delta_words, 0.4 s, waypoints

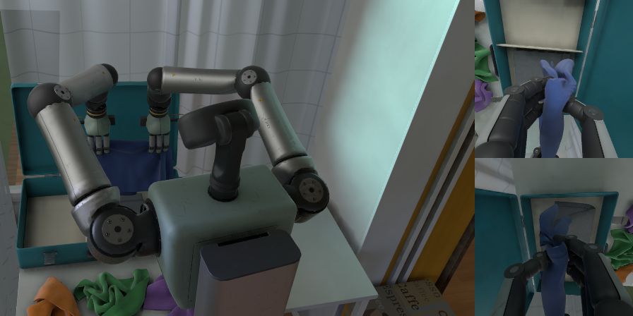R -146 1008 1382, -2 100 9, 31 9 -95, 4, tips 0 -7 142, 23 8 145, 0 14 146, -23 8 145. L -327 1001 1333, -1 99 10, -26 -10 96, 5, tips 0 8 143, 23 -8 145, 0 -14 147, -23 -8 145. Base. Camera 1320, 8 59 80, 99 -13 0

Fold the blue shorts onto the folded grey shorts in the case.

R left 8 down 29 away 26 tipaway 5 tipleft 2 close 4t500520489i500491496m500485494r500489495 L left 10 down 28 away 26 tipaway 5 tipleft 1 close 5t500479488i500509496m500516493r500510495 B500500500
